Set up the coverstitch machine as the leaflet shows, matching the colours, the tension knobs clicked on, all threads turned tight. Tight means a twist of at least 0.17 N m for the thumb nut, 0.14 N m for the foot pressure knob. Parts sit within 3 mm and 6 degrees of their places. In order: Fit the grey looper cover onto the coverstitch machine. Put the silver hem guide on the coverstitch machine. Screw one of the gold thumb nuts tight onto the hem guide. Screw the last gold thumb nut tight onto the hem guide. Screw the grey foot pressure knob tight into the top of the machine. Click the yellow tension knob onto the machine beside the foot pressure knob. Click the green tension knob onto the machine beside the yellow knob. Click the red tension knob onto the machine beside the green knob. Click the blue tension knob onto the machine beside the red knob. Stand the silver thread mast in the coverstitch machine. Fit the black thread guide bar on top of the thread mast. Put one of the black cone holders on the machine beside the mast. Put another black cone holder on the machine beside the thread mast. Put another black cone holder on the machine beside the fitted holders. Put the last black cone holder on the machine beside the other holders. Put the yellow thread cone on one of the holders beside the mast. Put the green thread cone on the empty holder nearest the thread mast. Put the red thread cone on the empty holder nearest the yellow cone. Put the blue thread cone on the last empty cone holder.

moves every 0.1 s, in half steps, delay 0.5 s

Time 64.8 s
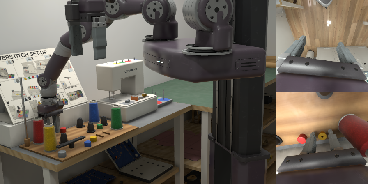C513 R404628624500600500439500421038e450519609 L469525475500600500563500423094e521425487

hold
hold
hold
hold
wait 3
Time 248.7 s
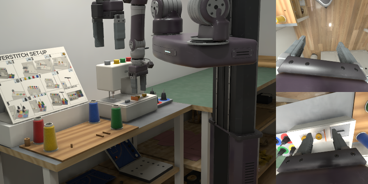C513 R494599688501600500438501422058e501473673 L478526523500600500563500422094e529424536

R431492411e440494428 Le500502500
R429492411e439494425 Le501502498
R431492411e444494423 Le500502500
R429490411e447494420 Le502500501
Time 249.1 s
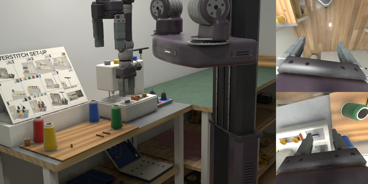C513 R480598669500600500438500422058e487471661 L478526523500600500563500422094e529424536

R427490410499498502500e447494420 Le502500501
R429490413e448494424 Le502500501
R442492428499500502500e457496439 Le502500501
R456494447e469498454 Le502500501
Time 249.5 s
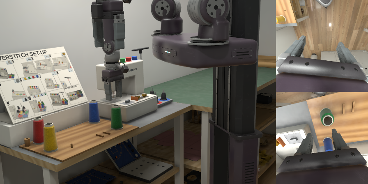C513 R466597650500600500438500422058e472470646 L478526523500600500563500422094e529424536

R463494458e473498464 Le500504500
R467494457497500501500e481500467 Le500506500
R461496446499500502500e495504457 Le500506500
R444494429502500505500e506506440 Le496498499
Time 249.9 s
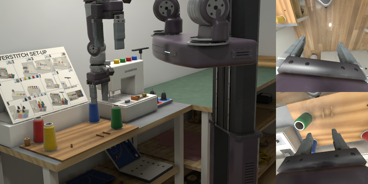C513 R452596631500600500439500421058e459469630 L478526523500600500563500422094e530424536

R433494418509500510500
R429494413513500516500
R431494413514500520500
R430496415517500524500
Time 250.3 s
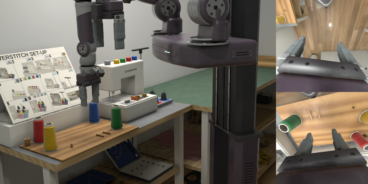C513 R445595622500600500438499421058e455469622 L478526523500600500563500422094e530425536

R431502418515500523500
R435508424511500517500
R448518439505500510500
R468528460
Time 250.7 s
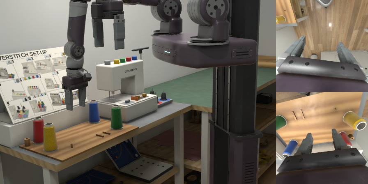C513 R431594605492599507438501421058e458472607 L477526523500600500563500422094e530424536

R484524481499500502500
hold
R502502501
hold
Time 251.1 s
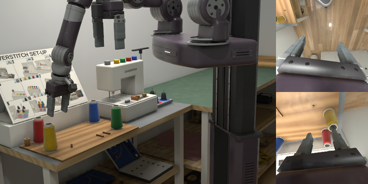C513 R417595588479596517438501421058e460482595 L478526523500600500563500422094e530424536

hold
hold
hold
R502500505
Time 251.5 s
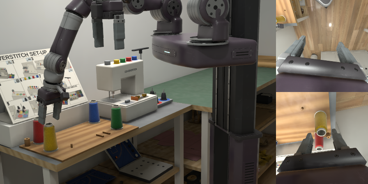C513 R413599584478596517438500421058e460487594 L478526523500600500563500422094e530424536

hold
hold
hold
R504506501
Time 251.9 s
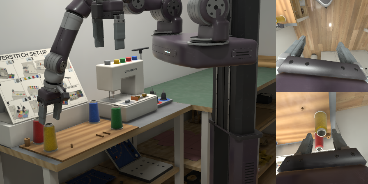C513 R413599584478596517438500421058e460487594 L478526523500600500563500422094e530424536

R503516503
R501526503
R501530503
R502530501
R502528501
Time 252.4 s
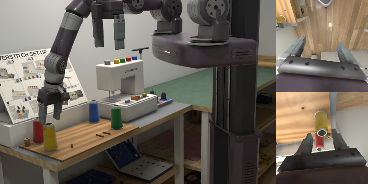C513 R413600584478596517438500421058e460487594 L478526523500600500563500422094e530424536

R502520501
R502510501
R502504501
hold
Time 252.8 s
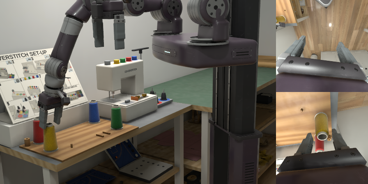C513 R413606585478596517438500421058e459493594 L478526523500600500563500422094e530424536

hold
R502496501500500500478
hold
hold
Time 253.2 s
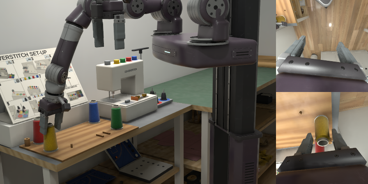C513 R413610584478596517438500421058e459496594 L478526523500600500563500422094e530424536

hold
hold
R501498503500500500493
hold
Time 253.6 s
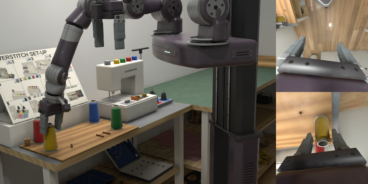C513 R413610584478596517438500421043e459496593 L478526523500600500563500422094e530424536

hold
hold
R505482504
R511464511
R522454528498500499500
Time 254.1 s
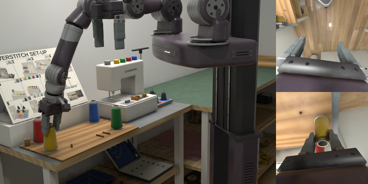C513 R413610584478596517438500421042e459496594 L478526523500600500563500422094e530424536

R536452546497498497500
R552454565492496488500
R562458578488494480500
R568462586484492479500
R569466589486492480500
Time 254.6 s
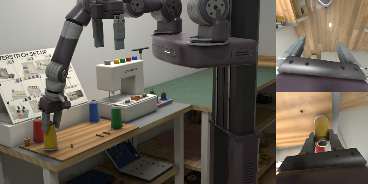C513 R414605586478596517439499421042e459489595 L478526523500600500563500422094e530424536

R569468589488492480500
R569468589491492484500
R566468590495490490500
R562468588498492495500
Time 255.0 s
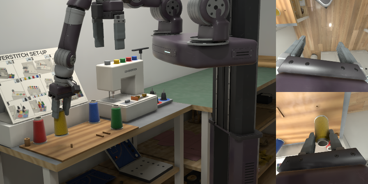C513 R425596599486599509442499419042e458473607 L478526523500600500563500422094e530424536

R557472580500492496500
R553474574501494498500
R552478571500494500500e526476559 Le498498499
R553480570500494500500e539482560 Le500500500
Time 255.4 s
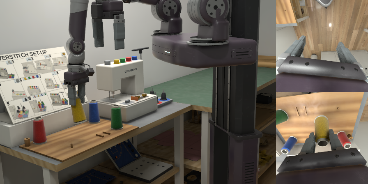C513 R439589618497600500447498415042e458463623 L478526523500600500563500422094e530424536

R554482570499492497500
R557486575499492497500
R562490584500492500500
R567494588500492500500
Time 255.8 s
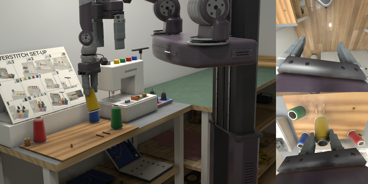C513 R450584634499600500451499413042e462457636 L478525523500600500563500422094e530424536

R568496590503492499500
R568496590503492499500
R569498589503492499500
R569500587501492498500
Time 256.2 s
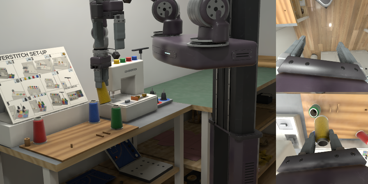C513 R463581652499600499457499410042e469454651 L478526523500600500563500422094e530425536

R569500589503492499500
R568498590503492499500
R568498590501492498500
R569500589500492500500
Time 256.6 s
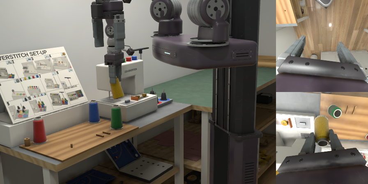C513 R475580669499600499461499408042e480453670 L478526523500600500563500422094e530425536

R566500590502492501500
R565500593500492500500
R564498595500492500500
R563500599501492509500
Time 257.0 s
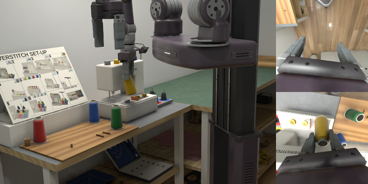C513 R490581688499600500467499406042e495454685 L478526524500600500563500422094e530425536

R559504598504492517500
R548510598507492522500
R534510605507492526500
R513508610509492527500
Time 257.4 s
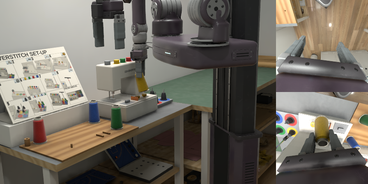C513 R504582706500600500473500404042e510456696 L478525524500600500563500422094e530425536

R493510609508492524500
R472514596506492517500
R457520578
R456522552501498503500
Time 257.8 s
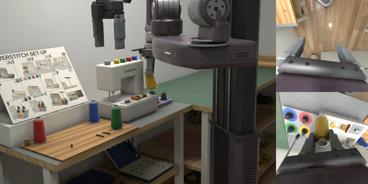C513 R514583727487599501478498402042e526462703 L478525523500600500563500422094e530425536

R467524530502498501500
R480516512
R493506502
hold
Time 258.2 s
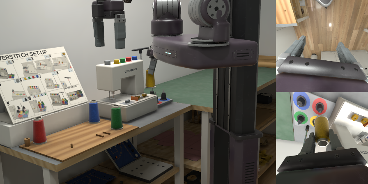C513 R512586748473596503485499401042e528474708 L478525524500600500563500422094e530425536

R501498498
hold
hold
R499498497
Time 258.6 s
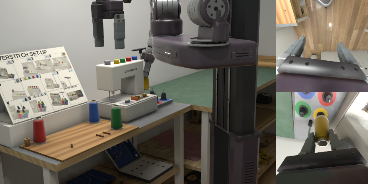C513 R506591754472596503486499401042e525480710 L478525524500600500563500422094e530425536

R498496495
hold
hold
hold
R498508499
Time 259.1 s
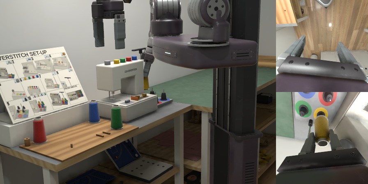C513 R506591754472596504485499401042e525480710 L478525524500600500563500422094e530425536

R496520500
R496534499
R498544499503500499500
R501546498
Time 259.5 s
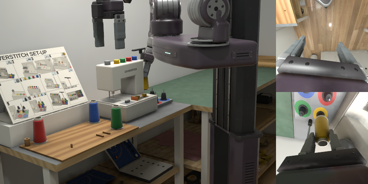C513 R506591754472596504485499401042e525480710 L478525524500600500563500422094e530425536

R503542499
R501534496
R501522496
R501508498
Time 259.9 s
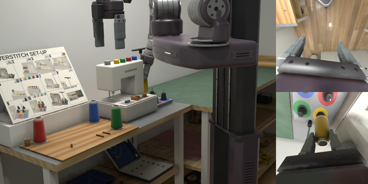C513 R505596754472596503486499401042e524486711 L478525524500600500563500422094e530425536

R501500498
hold
hold
R501500498500500500511
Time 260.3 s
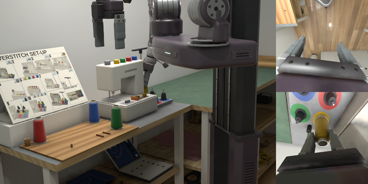C513 R505605754473596504486500401042e524493712 L478525524500600500563500422094e530425536

hold
hold
hold
hold
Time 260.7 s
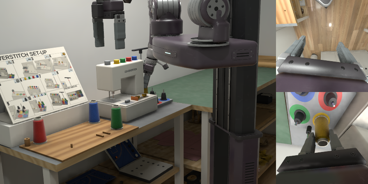C513 R505606754473596504485500401042e524493712 L478525524500600500563500422094e530425536

hold
R501476498
R501454498
R506448496
R512458490
R526468476498500499500
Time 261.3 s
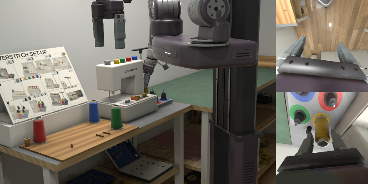C513 R505606754473596504486500401053e524493712 L478525524500600500563500422094e530425536

R534476466
R525488473
hold
R500498494499500497505
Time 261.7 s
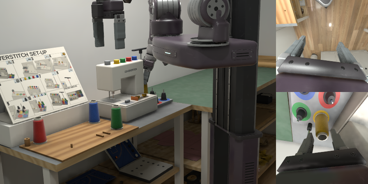C513 R506598754473596505485501401053e525485711 L478525524500600500563500422094e530425536

R514496465498500493500
R532494427498500484500
R539494399497500475500
R530494389494500470500
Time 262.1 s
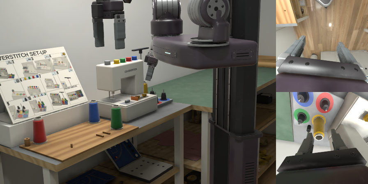C513 R511594749473596504485500401053e528480710 L478525523500600500563500422094e530425536

R509496392496500473500
R489500401495498479500
R475502409497498486500
R469502419
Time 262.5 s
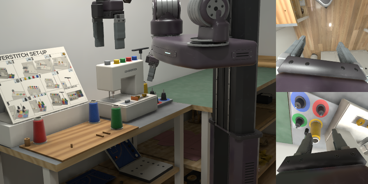C513 R515594739481598503485500401058e527473707 L478525524500600500563500422094e530425536

R465500424e453494482
R458498420
R448498412
R445500408
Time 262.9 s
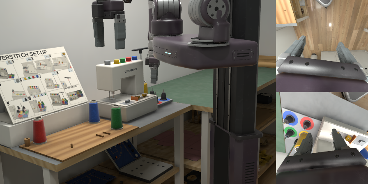C513 R516594718498600500486500401058e518468704 L478525523500600500563500422094e530425536

R443500408
R443500408
R444500406
R443500408
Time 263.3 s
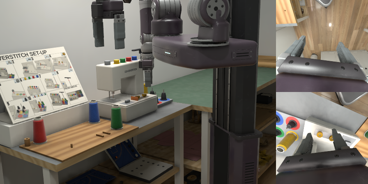C513 R506594699500600500486500401058e506467699 L478525523500600500563500422094e530425536

R443500408499500504500
R443500408501500509500
R443502408505500515500
R446506411504500519500
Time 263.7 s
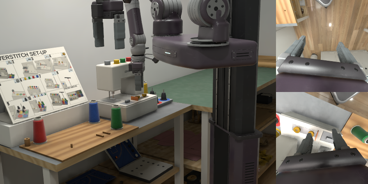C513 R494594680501600500486500401058e487468689 L478525524500600500563500422094e530425536

R450510412499500519500
R465516431497500514500
R477520453497500507500
R492516477
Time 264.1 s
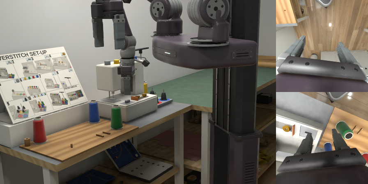C513 R483595662497600502486501401058e468470668 L478526523500600500563500422094e530425536

R497508492
hold
hold
R502498501
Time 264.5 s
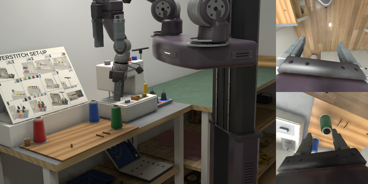C513 R473598645487599502486501401058e460476649 L478526523500600500563500422094e530425536

hold
hold
R504498501
hold
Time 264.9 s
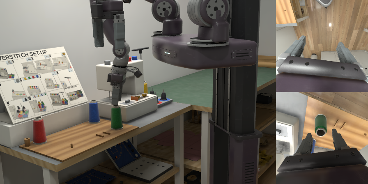C513 R473599644486599502486500401058e459477648 L478526523500600500563500422094e530425536

hold
hold
R504508501
R504518501499500502500
R503528503
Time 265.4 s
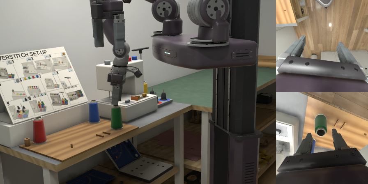C513 R473599644486599502486500401058e459477648 L478526523500600500563500422094e530425536

R503532503
R504532501
R504528500
R503520499
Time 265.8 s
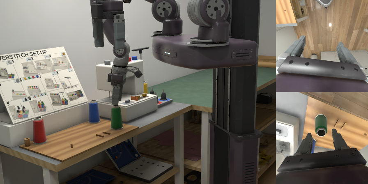C513 R473601645486599502486500401058e459479649 L478526523500600500563500422094e530425536

R503512499
R503504499
hold
R502498501500500500478
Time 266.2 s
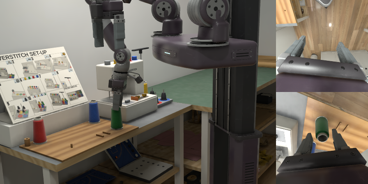C513 R473607645486599501486499401058e457487650 L478526523500600500563500422094e530425536

hold
hold
hold
hold
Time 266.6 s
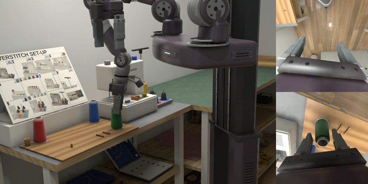C513 R473610645486599502486499401058e457489650 L478526523500600500563500422094e530425536

R501498498500500500494
hold
hold
R502498501
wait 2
